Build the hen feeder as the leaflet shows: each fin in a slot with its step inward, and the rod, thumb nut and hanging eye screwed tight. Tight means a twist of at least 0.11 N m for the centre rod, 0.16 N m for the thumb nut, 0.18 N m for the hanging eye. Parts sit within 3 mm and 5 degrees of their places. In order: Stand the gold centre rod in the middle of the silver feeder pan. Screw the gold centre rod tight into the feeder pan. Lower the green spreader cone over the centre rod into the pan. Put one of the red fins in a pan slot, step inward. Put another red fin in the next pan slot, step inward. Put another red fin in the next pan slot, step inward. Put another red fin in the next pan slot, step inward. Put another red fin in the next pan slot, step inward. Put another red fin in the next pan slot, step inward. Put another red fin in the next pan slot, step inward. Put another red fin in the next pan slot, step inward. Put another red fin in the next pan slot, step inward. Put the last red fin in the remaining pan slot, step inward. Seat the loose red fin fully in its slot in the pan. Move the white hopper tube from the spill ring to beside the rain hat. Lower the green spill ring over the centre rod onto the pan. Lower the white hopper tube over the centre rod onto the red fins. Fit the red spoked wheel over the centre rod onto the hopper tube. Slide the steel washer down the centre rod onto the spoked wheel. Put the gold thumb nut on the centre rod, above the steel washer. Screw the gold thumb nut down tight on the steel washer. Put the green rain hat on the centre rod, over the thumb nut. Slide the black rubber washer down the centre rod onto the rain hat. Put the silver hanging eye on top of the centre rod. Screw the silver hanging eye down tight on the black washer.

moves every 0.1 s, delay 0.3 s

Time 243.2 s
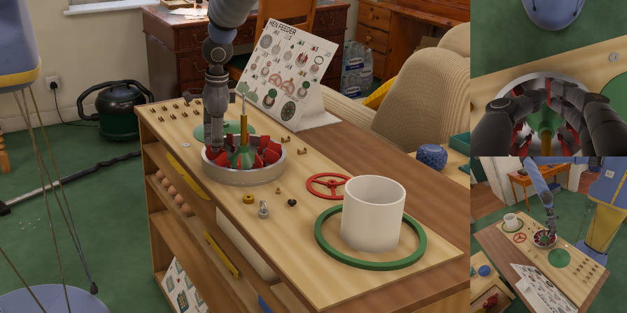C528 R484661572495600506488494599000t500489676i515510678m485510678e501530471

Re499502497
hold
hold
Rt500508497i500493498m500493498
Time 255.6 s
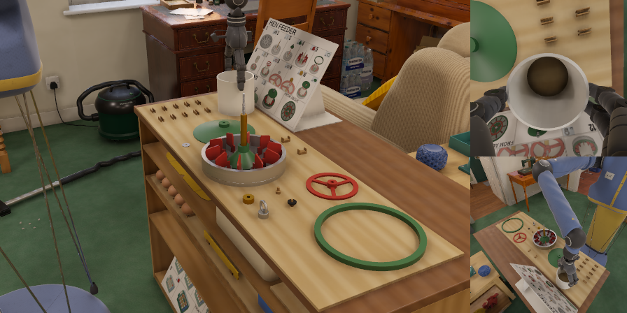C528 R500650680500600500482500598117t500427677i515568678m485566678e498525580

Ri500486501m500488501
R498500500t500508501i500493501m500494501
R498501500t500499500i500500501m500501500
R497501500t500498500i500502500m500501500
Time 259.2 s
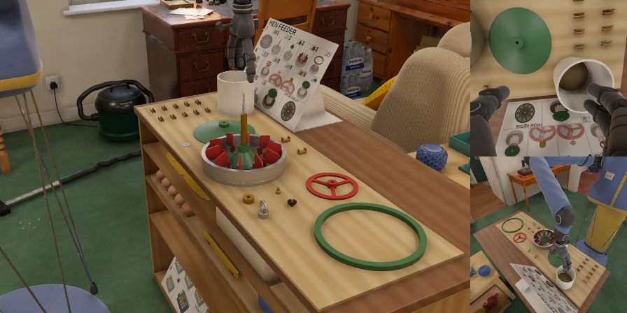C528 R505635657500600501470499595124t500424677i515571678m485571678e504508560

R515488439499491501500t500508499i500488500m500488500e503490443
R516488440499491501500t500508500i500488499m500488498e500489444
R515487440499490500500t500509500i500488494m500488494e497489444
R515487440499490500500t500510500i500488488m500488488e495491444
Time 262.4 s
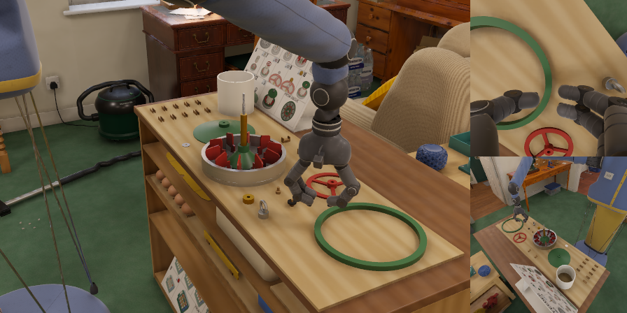C528 R544664503500600500408500539026t500475658i515523660m485524660e479524434

R498527500
R499522501
R499516501
R498507501
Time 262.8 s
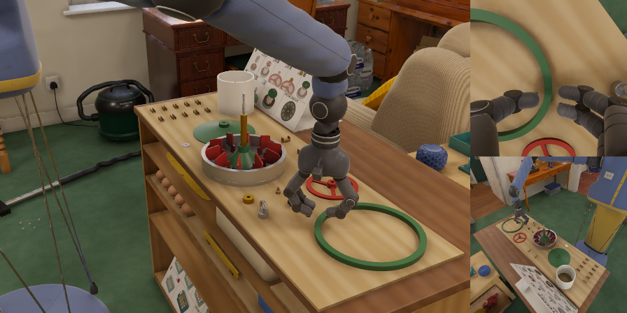C528 R544673503499600500408499539026t500475658i515523660m485524660e480529436

hold
Ri500501500
Ri500502501
Rt500503501i500497501m500496501
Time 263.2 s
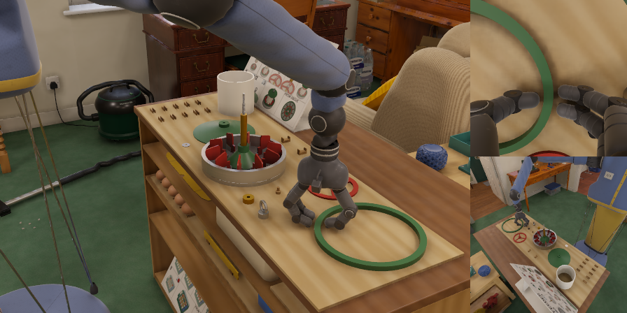C528 R544679503500600500408500539026t500475658i515523660m485523660e482532437

Rt500505501i500496501
Rt500505500m500495500
R499501500t500504500i500495500m500495500
Rt500503500i500495500m500495500
Rt500503500m500495500
R499501500500499500500t500503500i500495500m500495500
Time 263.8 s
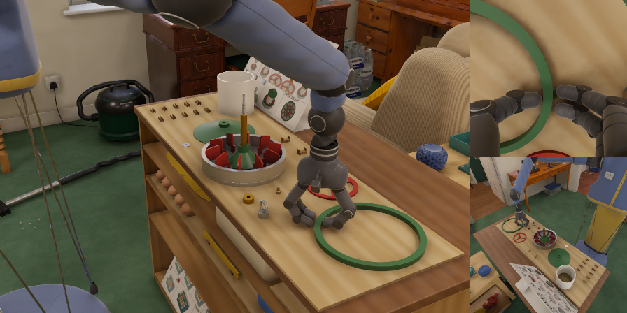C528 R544679503500600500408500539019t500479659i515520660m485520660e481533437

Rt500504500i500495500m500495500
Rt500504500i500495500m500495500
Rt500501500i500495500m500499500
Rt500501499i500498499m500498499
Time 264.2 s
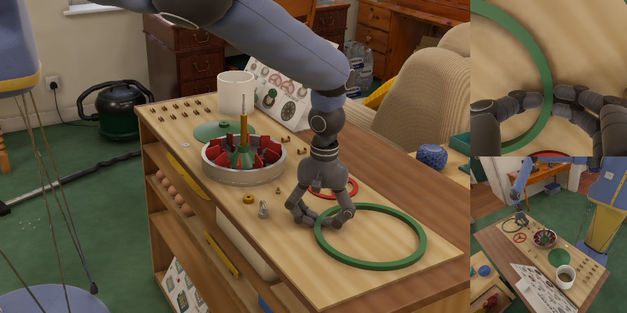C528 R544679503500600500408500539012t500481659i515516660m485515660e481533437

Rt500506496i500495497m500494497
Rt500511493i500492495m500491495
Rt500512493i500491495m500490495
R499498500t500512494i500491496m500490495
R499490500
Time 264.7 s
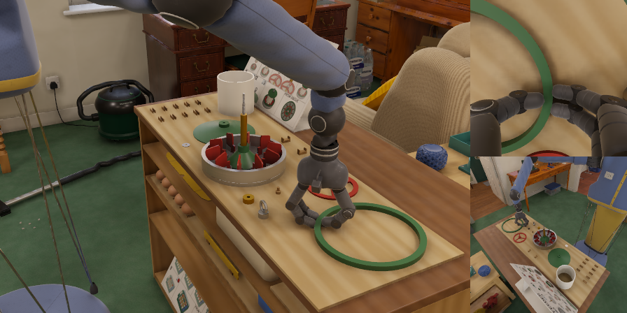C528 R544679503500600500408500538008t500483658i515513659m485513660e482533438

R497480501
R491469509m500489495
R483463518499499499500e497487496
R474460528499498499500
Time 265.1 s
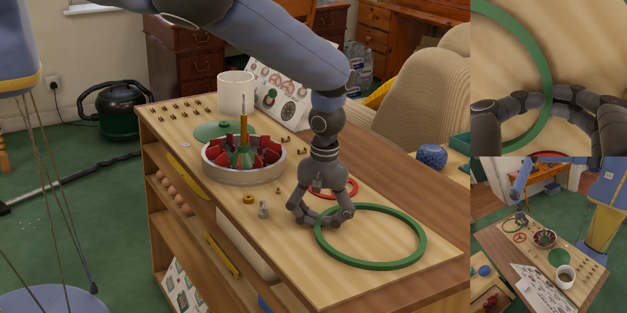C528 R544678503500600500408499538006t500484658i515512659m485513659e481532437

R467460535499497499500
R465462538499497500500
R464462539499497500500e505486506
R464462539499497500500e507486509
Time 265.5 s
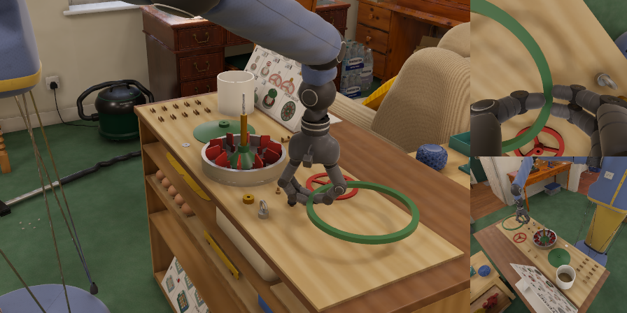C528 R538664509501600500407501537006t500484658i515512659m485513660e479527434

R464462539500497500500e508486512
R463462539500497500500e510486516
R463462539499496500500e512484518
R463461540499496500500e514484522
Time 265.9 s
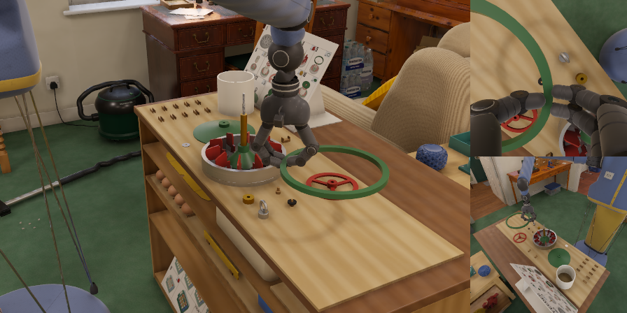C528 R524649525502600499406502533006t500484658i515512659m485513660e480522436

R463462541500497500500e514482524
R463464540500497500500
R463469539499497500500e516480530
R467479536499497500500e516475536
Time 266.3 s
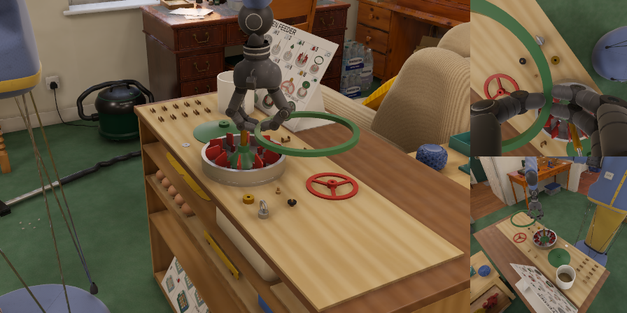C528 R510633542504600499404504528006t500484658i515512659m485513660e485515443

R470491533500497500500e514477536
R471509531500497500500e516493535
R471524531500498500500e519508539
R470536531500498500500e521519543
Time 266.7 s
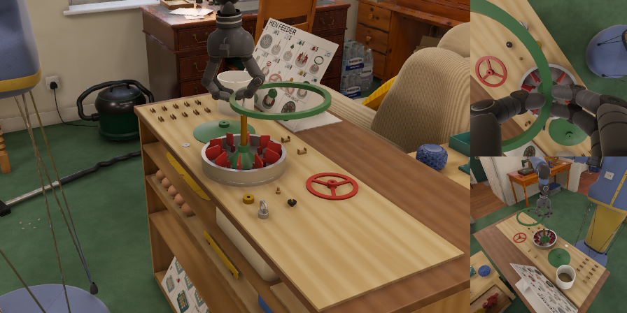C528 R495621558505600499403505524006t500484658i515512659m485513660e492505457

R470542531500497500500e520525546
R473541527e517527540
R478538522501498499500e512529533
R487533513e507527519
